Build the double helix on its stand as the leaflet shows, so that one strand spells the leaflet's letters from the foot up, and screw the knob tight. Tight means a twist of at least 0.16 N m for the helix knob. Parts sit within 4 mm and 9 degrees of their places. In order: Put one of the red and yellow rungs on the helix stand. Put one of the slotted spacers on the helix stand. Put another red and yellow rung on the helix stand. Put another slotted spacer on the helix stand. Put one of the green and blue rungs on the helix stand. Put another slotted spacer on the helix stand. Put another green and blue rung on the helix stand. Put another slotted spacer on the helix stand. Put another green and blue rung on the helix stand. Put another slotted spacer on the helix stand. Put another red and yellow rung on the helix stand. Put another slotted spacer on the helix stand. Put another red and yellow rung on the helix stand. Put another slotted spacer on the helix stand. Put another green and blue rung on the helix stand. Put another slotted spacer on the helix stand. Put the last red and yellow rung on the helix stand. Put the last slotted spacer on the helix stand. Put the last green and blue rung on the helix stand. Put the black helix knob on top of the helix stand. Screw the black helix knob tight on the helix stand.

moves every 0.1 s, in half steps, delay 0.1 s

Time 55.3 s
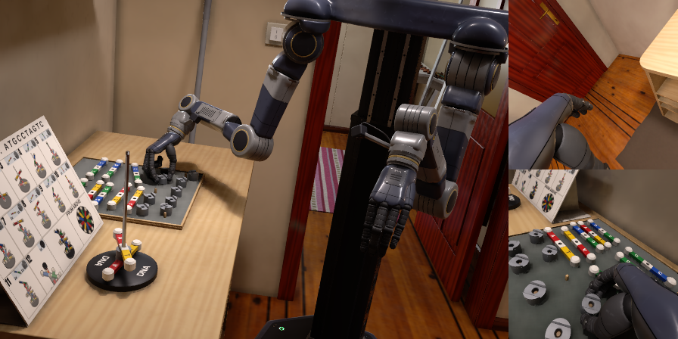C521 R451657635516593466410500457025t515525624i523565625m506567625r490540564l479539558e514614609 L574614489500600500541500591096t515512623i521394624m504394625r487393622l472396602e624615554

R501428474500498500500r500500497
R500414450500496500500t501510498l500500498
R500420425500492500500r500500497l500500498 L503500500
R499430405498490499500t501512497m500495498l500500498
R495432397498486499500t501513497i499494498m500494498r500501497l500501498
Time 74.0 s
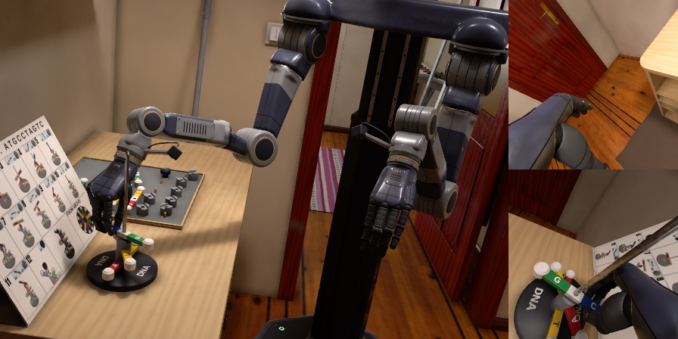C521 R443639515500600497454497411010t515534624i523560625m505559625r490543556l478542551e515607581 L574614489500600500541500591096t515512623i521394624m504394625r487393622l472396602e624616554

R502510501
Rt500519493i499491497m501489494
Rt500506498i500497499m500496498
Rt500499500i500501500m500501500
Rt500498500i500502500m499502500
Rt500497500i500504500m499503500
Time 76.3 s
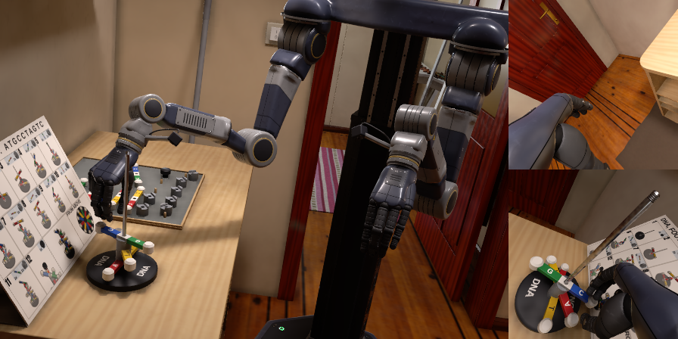C521 R441633523500600496453497412028t515525624i523568625m506568625r490540566l479539560e515608584 L574614489500600500541500591096t515512623i521394624m504394625r487393622l472396602e624616554

R522504614496520492500
R522504614496524489500i500501500m500501500
R523504616495528488500
R523504616493528489500t500498500i500502500m500502500
R523504616493526489500
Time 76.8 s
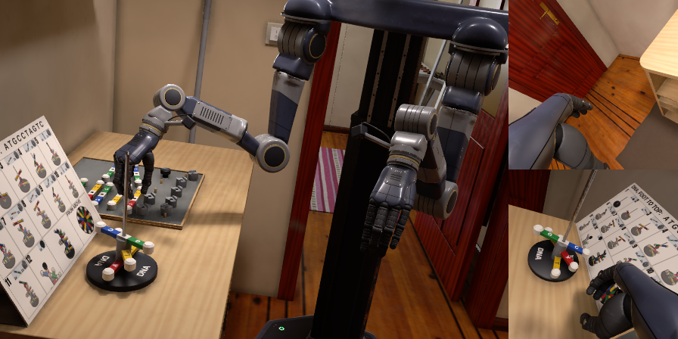C521 R447633553506599491436497423029t515525624i523569625m506569625r490540566l479539560e526615598 L574614489500600500541500591096t515512623i521394624m504394625r487393622l472396602e624615554

R523504616493526489500t500498500i500502500m500502500
R524506614492526491500
R524506614491526489500t500498500i500502500m500502500
R523504616489526491500
R522504614491528492500t500498500i500502500m500502500
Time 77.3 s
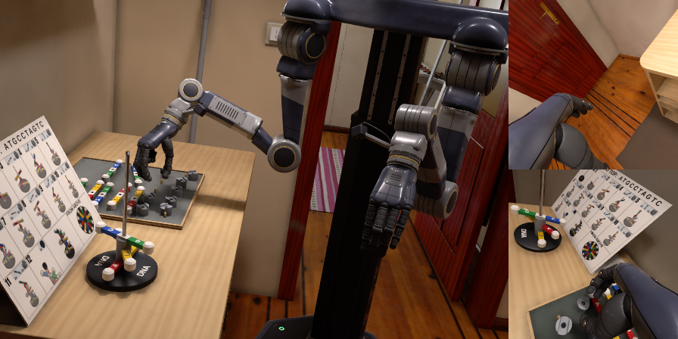C521 R454635585512597480418499442033t515523624i523571625m506571626r490540566l479539560e537618608 L574614489500600500541500591096t515512623i521394624m504394625r487393622l472396602e624615554

R524504614491528492500
R524504614491526492500t500498500i500502500m500502500
R524504614491524495500
R523506613491522495500t500498500
R522514605494516495500
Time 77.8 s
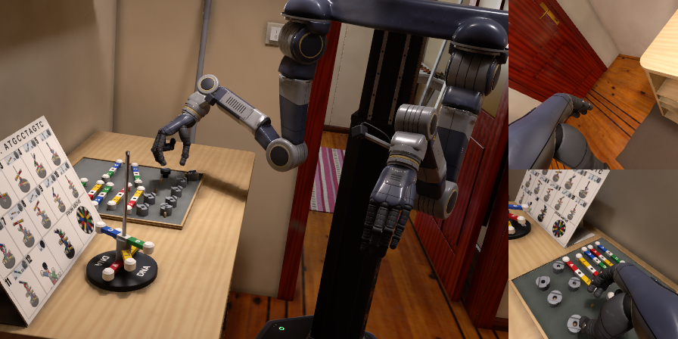C521 R461636620511594467405499467039t515520624i524574625m507574626r490540566l479539560e539618609 L574614489500600500541500591096t515512623i521394624m504394625r487393622l472396602e624615554

R519520589497508497500
R513522566
R508522543
R505512522
hold
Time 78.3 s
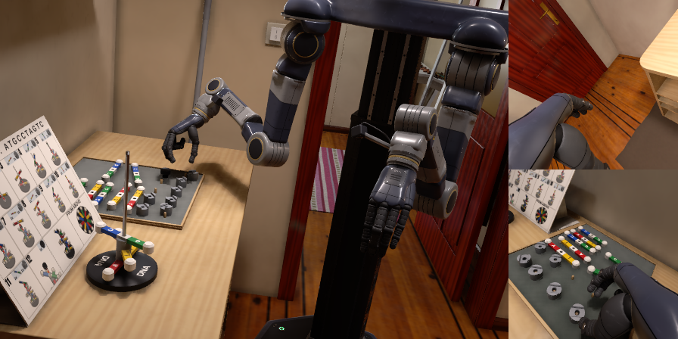C521 R465642638510593463404500473040t515519624i524574625m507574626r490540566l479539560e526617608 L574614489500600500541500591096t515512623i521394624m504394625r487393622l472396602e624615554

R503500500
hold
hold
hold
R504512493
R507528482
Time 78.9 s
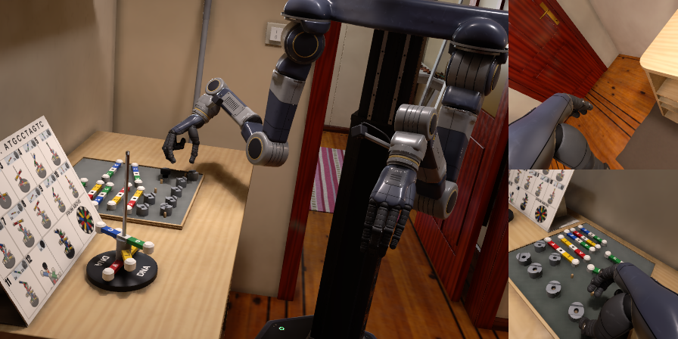C521 R465642639510593464404500473040t515519624i524574625m507574626r490540566l479539560e525617608 L574614489500600500541500591096t515512623i521394624m504394625r487393622l472396602e624615554

R508540481
R507544482
R505538488
R501532496
R500526500
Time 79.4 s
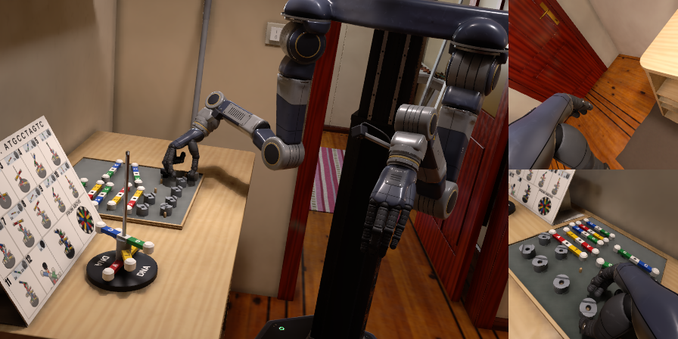C521 R466652634511593464404500473040t515519624i524574625m507574626r490540566l479539560e537618608 L574614489500600500541500591096t515512623i521394624m504394625r487393622l472396602e624615554

R503520500
R503510500
hold
hold
Rt500505500i500497500m500495500
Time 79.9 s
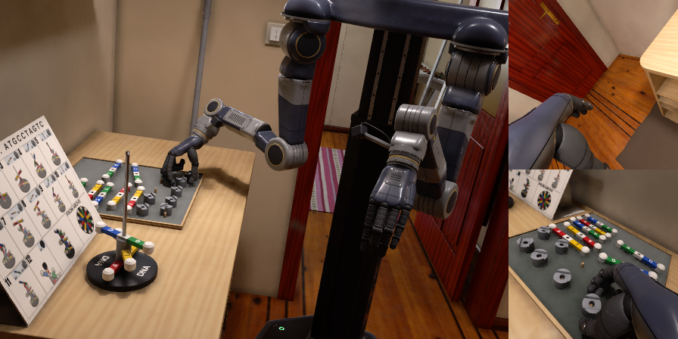C521 R466657633510593464404500473040t515519624i524574625m507574626r490540566l479539560e538618609 L574614489500600500541500591096t515512623i521394624m504394625r487393622l472396602e624615554

Ri500496500m500494500
Rt500505500i500496500
Rt500505500i500496500m500494500
Rt500504500i500496500m500494500
Rt500499500i500496500m500499499
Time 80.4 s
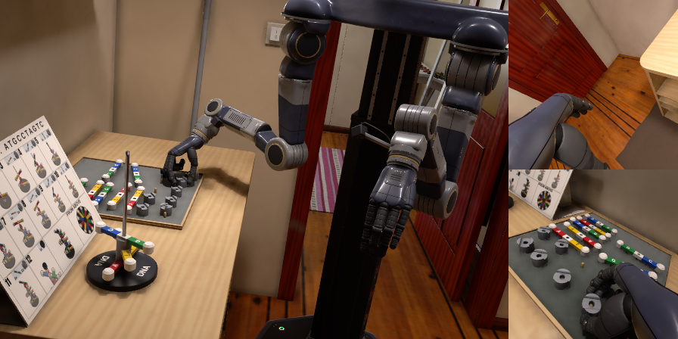C521 R466657634510593464404500473029t515525625i524569625m507568626r490540566l479539560e538618609 L574614489500600500541500591096t515512623i521394624m504394625r487393622l472396602e624615554

Ri500496500m500500499
Ri500496500
Ri500496500
Rt500501500i500496500
Rt500505499i500499499m500498499
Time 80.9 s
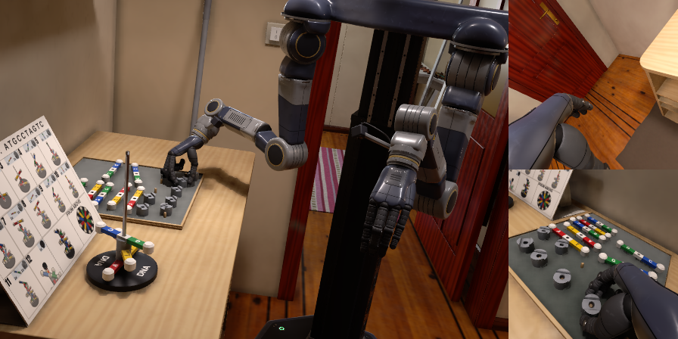C521 R466657633510593464404500473028t515523625i524564625m507568625r490540566l479539560e538618609 L574614489500600500541500591096t515512623i521394624m504394625r487393622l472396602e624615554

Rt501508499i500498499m500497499r500500498l500500498
R503496503r500500497
R502492501t501507498i499497499m499496499l501500497
R502478501t501508498i499496499r500500497
R500460497m500495498r500500497l501501498
